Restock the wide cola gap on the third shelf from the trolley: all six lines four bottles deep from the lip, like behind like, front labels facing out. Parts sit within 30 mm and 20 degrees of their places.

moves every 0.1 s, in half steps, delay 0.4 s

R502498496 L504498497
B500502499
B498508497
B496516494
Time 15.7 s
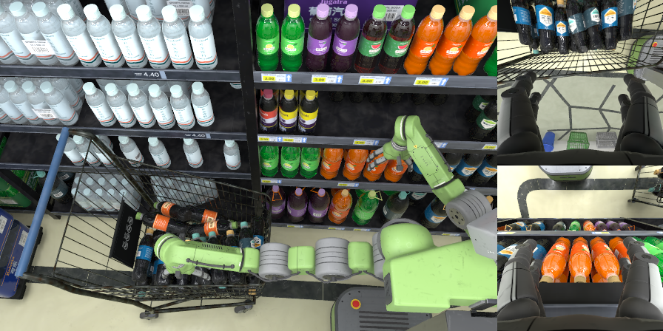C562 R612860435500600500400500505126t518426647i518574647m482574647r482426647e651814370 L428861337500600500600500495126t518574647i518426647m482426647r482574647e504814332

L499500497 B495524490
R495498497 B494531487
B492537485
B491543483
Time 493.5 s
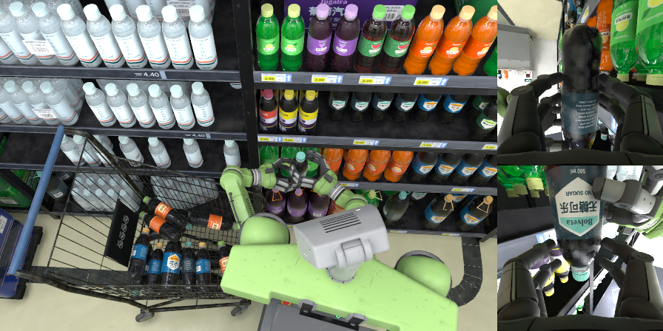C562 R528843431429496570430496429066t518456647i518538647m482538647r482462647e589869314 L523868431590536523476499597050t518534646i518468646m482465645r482537646e492865346

Rt500502499i500498499m500494499r500503499
Rt500518497i500478495m500481492r500520492
Rt500531491i500459486m500464480r500537480
Rt500539485i500449476m500453469r500548469
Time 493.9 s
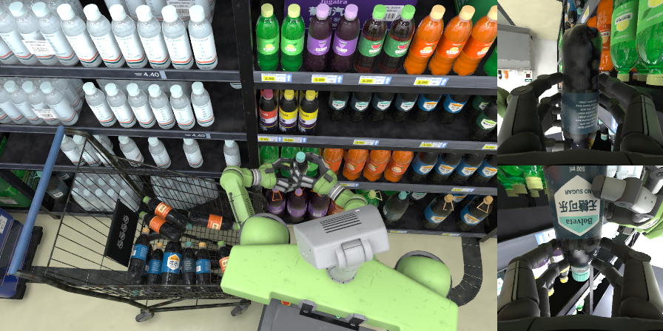C562 R528843430429496570430496429061t518461647i518538647m482523647r482477647e589869314 L523867430590536523476499597050t518534646i518468646m482465645r482537646e492865346

Rm500455470r500546470
Rm500456471r500544471
R501498496i500449476r500544472
R501496496
R503492497
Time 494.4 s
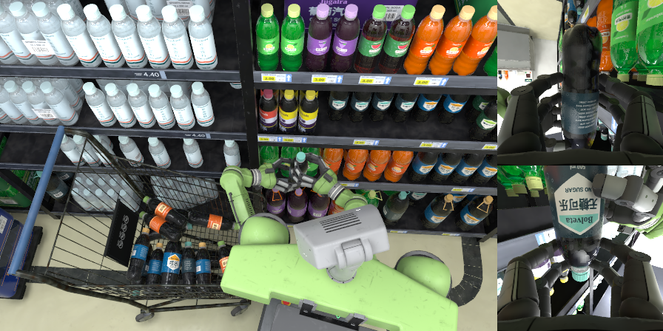C562 R528843430429497570430496429054t518465646i518535646m482520646r482480646e589869315 L523868430590536523476499597050t518534646i518468646m482465645r482536646e492865346

R503490497
hold
hold
R501494496
hold
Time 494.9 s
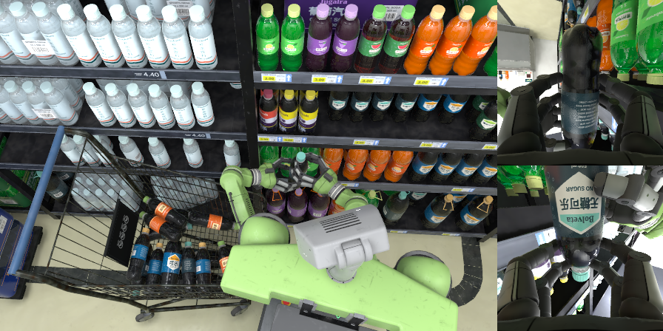C562 R528842430429497570430496429054t518465646i518535646m482520646r482481646e589869315 L523867431590536523476499597051t518534646i518468646m482464645r482537646e492865346

L501496496500500500500
hold
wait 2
L501500498t500469491i500543483m500545481r500455483
Lt500487497i500519495m500521495r500480496
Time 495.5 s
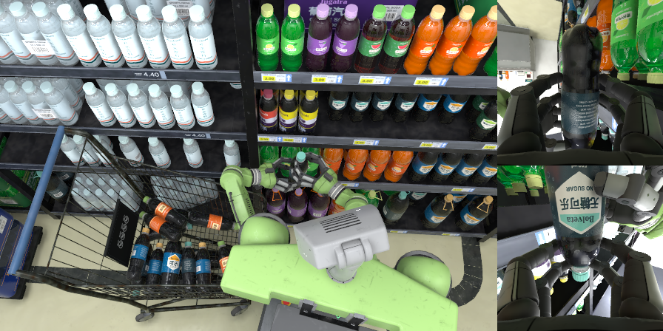C562 R528842430429497570430496429055t518465646i518535646m482520646r482481646e589869315 L523867430590536523476499597051t518535646i518467646m482464645r482537646e491865346

Lt500501500i500500501m500500501r500500501
Rm500456472r500543473 Lt500501500i500499500m500499500r500501500
Lt500501500i500499500m500499500r500501500
Lt500501500i500499500m500499500r500502500
Lt500504500i500496500m500497500r500504500
Lt500511500i500487500m500490501r500509500
Lt500515501i500482500m500485501r500513500
Lt500516501i500481500m500483501r500516500
Lt500516500i500482500m500483500r500518500
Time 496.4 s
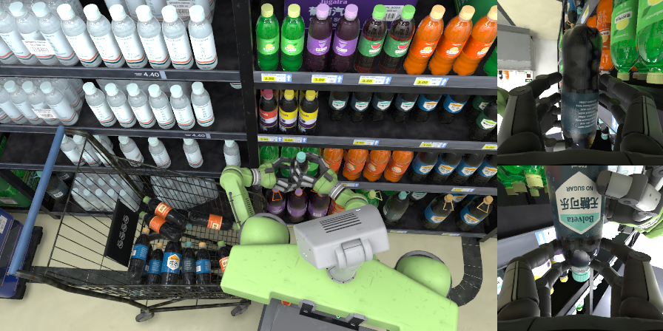C562 R528842430429497570430497429054t518465646i518535646m482520646r482481646e589869315 L523867430590536523476499597056t518537646i518465646m482461646r482540647e491865346

Lt500514500i500483500m500483500r500518500
Lt500513500i500485499m500486499r500515499
Lt500509500r500508499
Lt500506500i500496500
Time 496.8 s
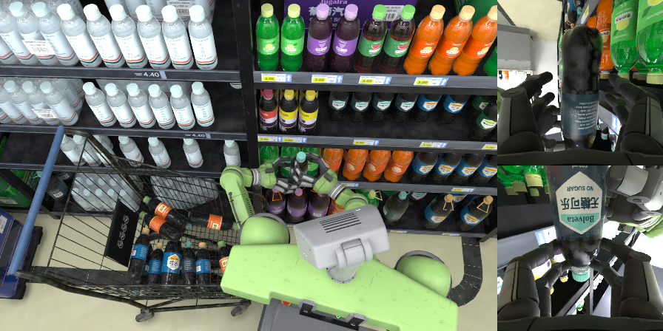C562 R528842430429497570430496429054t518465646i518535646m482520646r482481646e589869315 L523867430590536523476499597089t518553647i518448647m482447647r482553647e491865346

hold
Lm500499500
hold
hold
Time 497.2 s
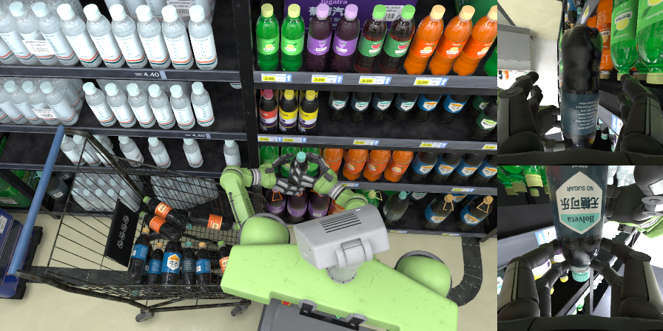C562 R528842430429497570430496429054t518465646i518535646m482520646r482481646e589869315 L523867430590536523476499597126t518571647i518428646m482428647r482573647e491865346

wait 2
L487494494
Ri500449475m500456473r500542474 L468488489
L446478483
R501494498 L431470479498498499500
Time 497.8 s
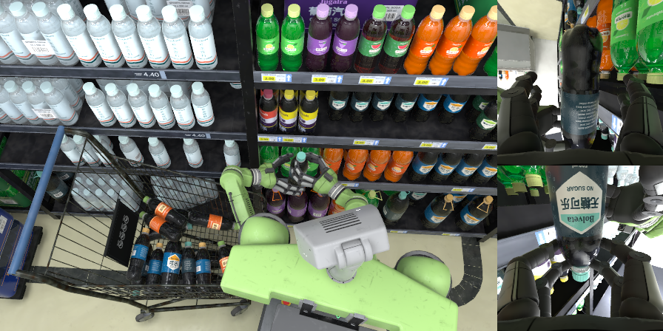C562 R528842430429497570430496429054t518465646i518535646m482520646r482481646e589869315 L523867430590536523476499597126t518574647i518427647m482427646r482573647e491865346

R510484503502504501500 L427472480491492495500
R523468508504510499500 L432482482480484488500
R536446514503520497500 L440490486469474483500
R545420516502528494500 L444494487462468479500
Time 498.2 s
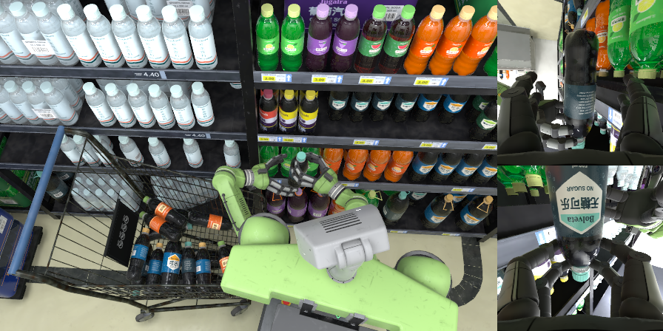C562 R528842430429497570430496429054t518465646i518535646m482520646r482481646e589869315 L515864428590536523476499597126t518574647i518427647m482427646r482573647e490864347

R549400517497536495500 L446498485461468477500
R551388520491542495500 L446498485461468475500
R555388525483546495500 L446498485461466475500
R564396530477546494500 L445498487461466475500
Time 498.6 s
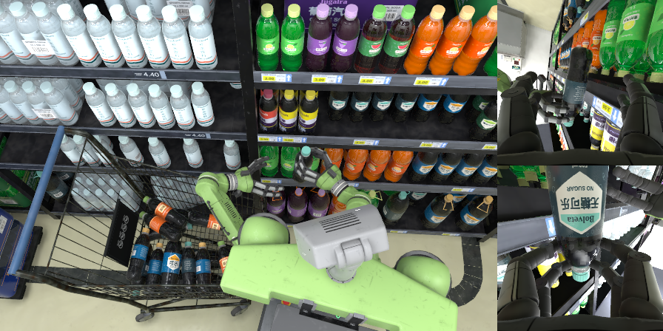C562 R535832434438497578422499438054t518465646i518535646m482520646r482481646e589867316 L499861425589532532460522589126t518574647i518427647m482427646r482573647e487862345

R581414522481548495500 L447500488461466475500
R599430510487550494500 L447500488461468477500
R608438500499546496500 L448500486459468476500
R609434494513542499500 L448500484461466475500
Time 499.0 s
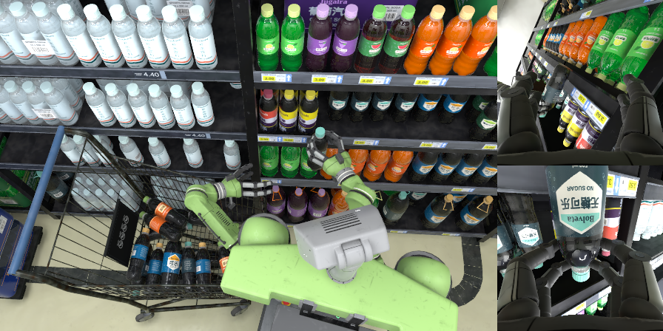C562 R547811440464510593407498465054t518465646i518535646m482520646r482481646e585858327 L487861423585527545448553567126t518574647i518427647m482427646r482573647e488861342

R601438494521534499500 L448500484461466475500
R586442494523528498500 L448502484461466475500
R558464516517518498500m500457474r500542476 L448504484461466475500
R528482541508510500500 L451504483462466473500
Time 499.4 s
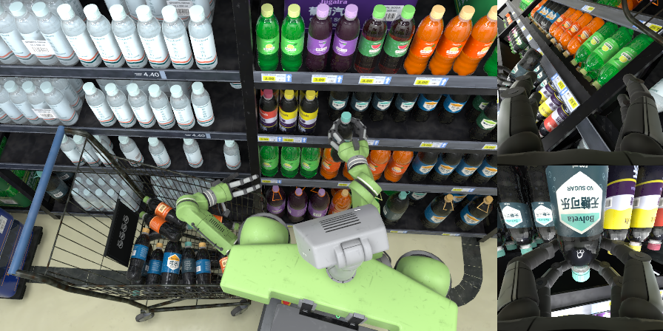C562 R569798442496512599400499496054t518465646i518535646m482520646r482481646e584852334 L476861421577527557448578534126t518574647i518427647m482427646r482573647e488860340

R513492558 L451504483464466474500
R506496562 L451506481464466474500
R507500560 L454506477464464472500
R505502557 L455506475466464472500
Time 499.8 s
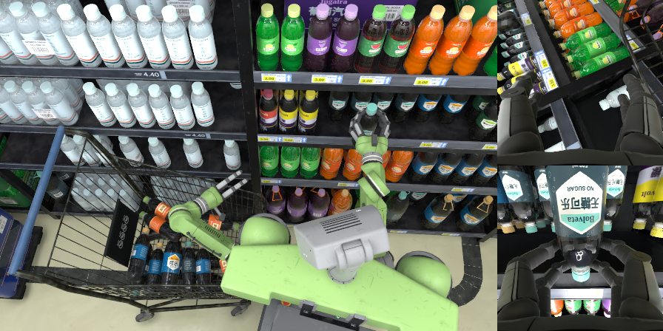C562 R582790446509500600400499509054t518465646i518535646m482520646r482481646e585851338 L464862418567531567460592498126t518574647i518427647m482427646r482573647e488858339

R504516540 L455506475466464472500
R503536519 L457508474466464472500
R501548504 L460508472466462472500
R501542496 L460508472468462473500
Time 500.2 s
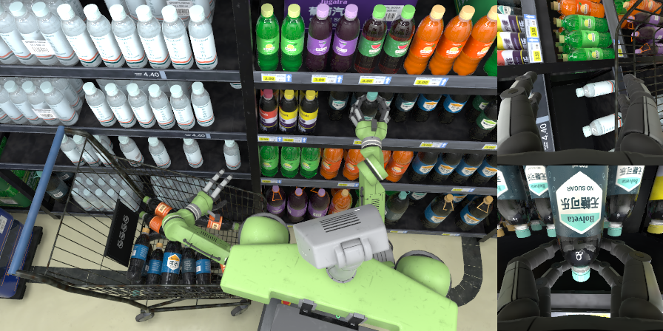C562 R583790458510500599401499510054t518465646i518535646m482520646r482481646e585848344 L455864415557536574481593469126t518574647i518427647m482427646r482573647e488857338

R502534494 L462508473469462471500
R502524494 L462512473470460473500
R501512496 L462512473470460473500
R501508498 L464512474470460473500
